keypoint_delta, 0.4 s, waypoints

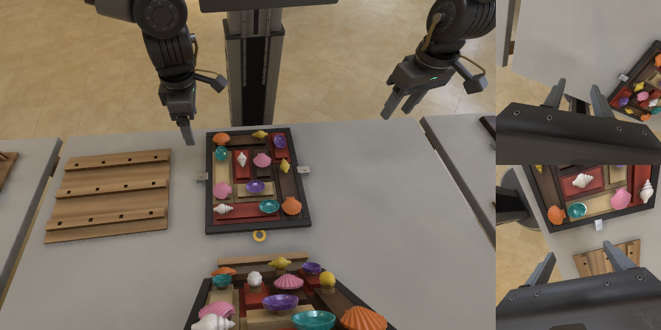R -134 459 414, 1 100 0, 7 0 -100, 90. L 345 413 419, 0 100 0, -95 0 -32, 47. Camera 1393, 1 84 54, 100 -1 0

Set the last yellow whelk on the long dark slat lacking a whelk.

R396478486499499500499499500 L500500500
